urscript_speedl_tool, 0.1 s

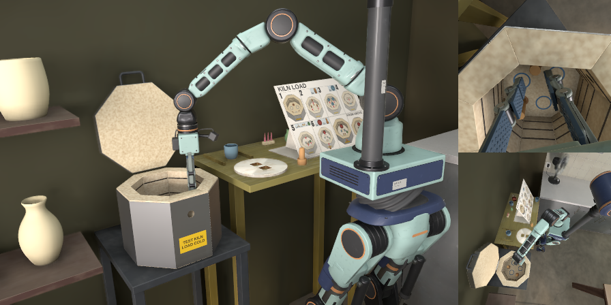R -141 455 1198, 0 100 0, 12 0 -99, 35. Base. Camera 1370, -1 28 96, 100 5 0

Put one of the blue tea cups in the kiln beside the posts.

speedl(in_tool([0.027, -0.030, -0.234, 0.03, 0.02, 0.28]), a=5)
rq_move(189)
set_base([0.000, 0.000, 0.00])
